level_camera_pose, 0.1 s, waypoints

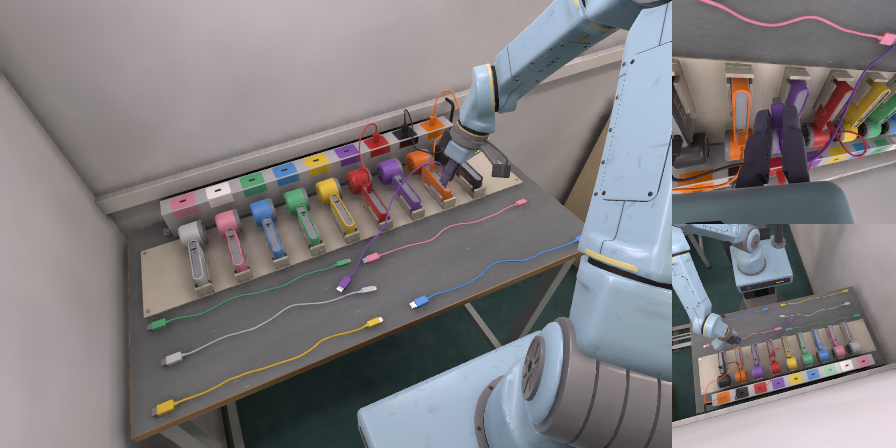R 189 524 598, -29 96 -5, -66 -24 -71, 11. Base. Camera 640, -6 73 68, 100 8 0
R547631400471596495434476429011 B500500500

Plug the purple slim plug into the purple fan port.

R543630405467593515422482440000 B500501500
